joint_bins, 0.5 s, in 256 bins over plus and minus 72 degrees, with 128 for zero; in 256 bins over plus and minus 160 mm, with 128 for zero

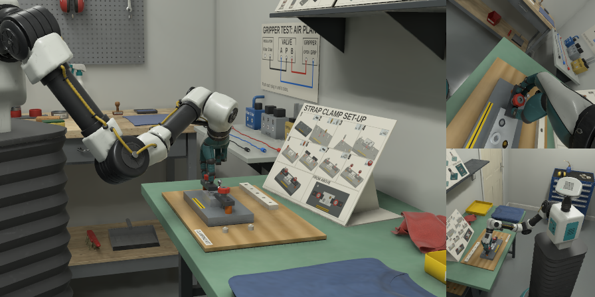R joints 19 24 99 50 -89 -40, 489 -283 93, 0 -2 -100, 65 76 -1, 36, tips 15 21 125, 24 72 125, 6 72 126, -10 40 66, -22 40 59. Torso joints 437. Base. Camera -741 -1287 481, 78 60 -19, 61 -79 0

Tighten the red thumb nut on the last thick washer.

141 126 111 138 109 92 31 128 132 127 128 123 128 129 123 127 128 128 128 128 128 128 128 128 128 128
